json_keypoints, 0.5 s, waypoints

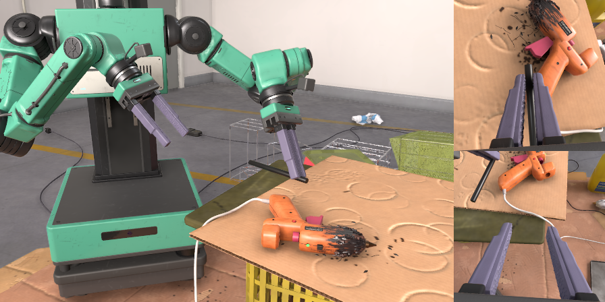R 395 105 513, 47 55 -69, 67 -73 -14, 44. L 483 334 447, 57 10 -81, 49 -84 24, 9. Camera 1196 31 752, -92 21 -32, 22 97 0
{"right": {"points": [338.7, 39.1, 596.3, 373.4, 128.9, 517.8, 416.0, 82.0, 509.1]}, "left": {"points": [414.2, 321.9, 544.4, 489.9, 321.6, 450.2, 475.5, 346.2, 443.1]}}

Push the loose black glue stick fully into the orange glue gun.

{"right": {"points": [341.9, 95.6, 570.6, 379.1, 181.3, 488.7, 416.2, 130.5, 477.3]}, "left": {"points": [416.2, 229.7, 553.6, 493.8, 231.7, 461.6, 482.8, 247.0, 454.8]}}
